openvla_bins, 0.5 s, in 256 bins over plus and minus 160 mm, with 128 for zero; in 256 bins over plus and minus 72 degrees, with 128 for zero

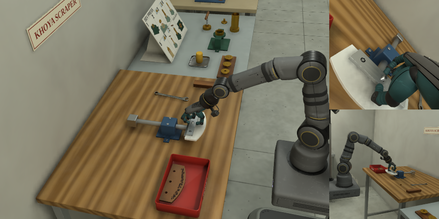R 115 59 1428, 5 77 63, -96 -13 24, 14, tips 15 21 91, 15 57 92, 5 38 53. Base. Camera 1023, -6 -77 -63

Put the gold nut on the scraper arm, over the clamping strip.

143 77 153 128 128 128 63 128 125 128 127 132 128 128 127 133 128 128 128
